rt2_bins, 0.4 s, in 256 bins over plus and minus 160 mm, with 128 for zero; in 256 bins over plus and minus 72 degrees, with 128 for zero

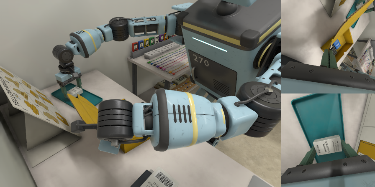R 659 -380 844, 0 0 -100, 91 41 0, 79. L 640 83 961, -16 -51 -84, -64 -60 49, 2. Base. Camera 765 407 1380, -45 -66 -60, -84 55 3

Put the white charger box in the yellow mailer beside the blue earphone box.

0 104 150 182 128 128 123 76 128 128 128 128 128 128 248 128 128 128
